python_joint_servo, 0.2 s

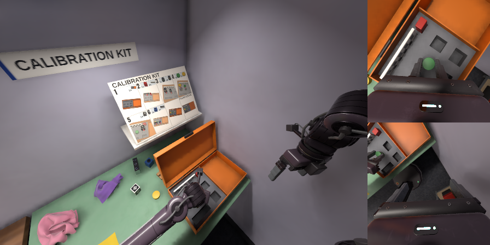R joints 23 124 -23 131 -71 26 122, 303 -413 323, 0 0 -100, 0 -100 0, 110. L joints 13 6 -63 97 -2 -76 36, 389 -127 67, 37 -22 -90, -50 -87 0, 32. Torso joints 798. Base. Head -9 39. Camera 138 -16 740, 77 -11 -63, -15 -99 0
right.servo_j([0.398, 2.172, -0.393, 2.293, -1.238, 0.451, 2.132])
right.gripper.move(0.110)
left.servo_j([0.230, 0.112, -1.091, 1.700, -0.028, -1.329, 0.629])
left.gripper.move(0.032)
torso.move(0.798)
base.move(0.000, 0.000, 0.000)
head.move(-0.150, 0.680)

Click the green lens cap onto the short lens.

right.servo_j([0.398, 2.172, -0.394, 2.292, -1.237, 0.451, 2.131])
left.servo_j([0.252, 0.145, -1.138, 1.717, 0.006, -1.299, 0.651])
left.gripper.move(0.000)
